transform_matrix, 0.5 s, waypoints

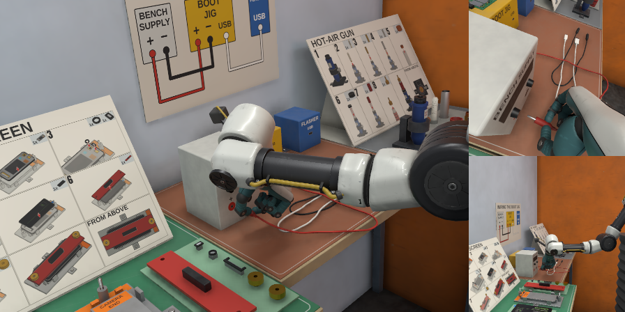R 540 -305 40, 40 12 -91, -39 -87 -29, 0, tips 17 35 106, 19 55 108, 7 45 63, -10 43 56, -22 42 51. Base. Camera 145 397 514, 47 -79 -40, -88 -47 -9
matrix: 0.827 -0.393 0.402 0.540 -0.473 -0.873 0.121 -0.305 0.304 -0.290 -0.908 0.040; gripper: 0.000; thumb: 0.017 0.035 0.106; index: 0.019 0.055 0.108; middle: 0.007 0.045 0.063; ring: -0.010 0.043 0.056; little: -0.022 0.042 0.051
base: 0.000 0.000 0.000

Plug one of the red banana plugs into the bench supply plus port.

matrix: 0.828 -0.391 0.403 0.546 -0.472 -0.873 0.123 -0.308 0.304 -0.292 -0.907 0.033; thumb: 0.018 0.042 0.102; index: 0.020 0.048 0.104; middle: 0.007 0.044 0.064; ring: -0.011 0.042 0.056
